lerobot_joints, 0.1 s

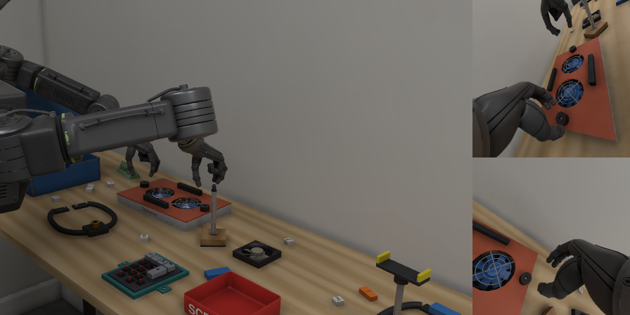R joints 100 22 -110 95 58 -66 88, 590 -40 113, 2 0 -100, 100 -6 2, 37, tips 12 15 104, 20 64 105, 5 65 105, -8 34 52, -18 33 47. L joints 103 57 -122 106 78 -31 18, 539 206 73, 3 0 -100, -79 61 -2, 38, tips 12 -15 104, 20 -65 106, 5 -66 105, -8 -34 56, -18 -33 50. Torso joints 669. Base. Camera -202 -1167 629, 59 75 -31, 79 -61 3
{"right_j1.pos": 100.1, "right_j2.pos": 22.3, "right_j3.pos": -110.4, "right_j4.pos": 94.9, "right_j5.pos": 58.1, "right_j6.pos": -66.0, "right_j7.pos": 87.7, "right_grip.pos": 46, "right_thumb_x.pos": 12.4, "right_thumb_y.pos": 14.8, "right_thumb_z.pos": 104.3, "right_index_x.pos": 20.2, "right_index_y.pos": 64.4, "right_index_z.pos": 105.2, "right_middle_x.pos": 5.1, "right_middle_y.pos": 64.7, "right_middle_z.pos": 105.0, "right_ring_x.pos": -8.1, "right_ring_y.pos": 34.3, "right_ring_z.pos": 51.7, "right_little_x.pos": -18.0, "right_little_y.pos": 33.3, "right_little_z.pos": 47.5, "left_j1.pos": 103.0, "left_j2.pos": 57.0, "left_j3.pos": -121.7, "left_j4.pos": 106.4, "left_j5.pos": 78.3, "left_j6.pos": -30.7, "left_j7.pos": 17.8, "left_grip.pos": 47, "left_thumb_x.pos": 12.3, "left_thumb_y.pos": -14.6, "left_thumb_z.pos": 104.4, "left_index_x.pos": 20.1, "left_index_y.pos": -65.1, "left_index_z.pos": 105.6, "left_middle_x.pos": 5.3, "left_middle_y.pos": -65.6, "left_middle_z.pos": 105.4, "left_ring_x.pos": -8.0, "left_ring_y.pos": -33.6, "left_ring_z.pos": 55.5, "left_little_x.pos": -17.9, "left_little_y.pos": -32.9, "left_little_z.pos": 49.7, "t1.pos": 669.3, "forward.pos": 0.0, "left.pos": 0.0, "turn_left.pos": 0.0}

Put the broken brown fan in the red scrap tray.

{"right_j1.pos": 105.4, "right_j2.pos": 31.7, "right_j3.pos": -108.4, "right_j4.pos": 101.5, "right_j5.pos": 60.8, "right_j6.pos": -65.1, "right_j7.pos": 81.2, "right_grip.pos": 47, "right_thumb_x.pos": 12.6, "right_thumb_y.pos": 14.4, "right_thumb_z.pos": 104.3, "right_index_x.pos": 20.1, "right_index_y.pos": 64.8, "right_index_z.pos": 105.2, "right_middle_x.pos": 5.0, "right_middle_y.pos": 64.8, "right_middle_z.pos": 104.6, "right_ring_x.pos": -8.1, "right_ring_y.pos": 34.3, "right_ring_z.pos": 55.7, "right_little_x.pos": -18.2, "right_little_y.pos": 33.9, "right_little_z.pos": 48.6, "left_j1.pos": 105.5, "left_j2.pos": 61.6, "left_j3.pos": -119.4, "left_j4.pos": 113.4, "left_j5.pos": 66.3, "left_j6.pos": -33.7, "left_j7.pos": 31.0, "left_grip.pos": 47, "left_thumb_x.pos": 12.4, "left_thumb_y.pos": -14.8, "left_thumb_z.pos": 104.4, "left_index_x.pos": 20.1, "left_index_y.pos": -64.2, "left_index_z.pos": 105.0, "left_middle_x.pos": 5.3, "left_middle_y.pos": -64.4, "left_middle_z.pos": 105.5, "left_ring_x.pos": -8.0, "left_ring_y.pos": -33.6, "left_ring_z.pos": 55.6, "left_little_x.pos": -17.7, "left_little_y.pos": -32.9, "left_little_z.pos": 49.7, "t1.pos": 669.0, "forward.pos": 0.0, "left.pos": 0.0, "turn_left.pos": 0.0}
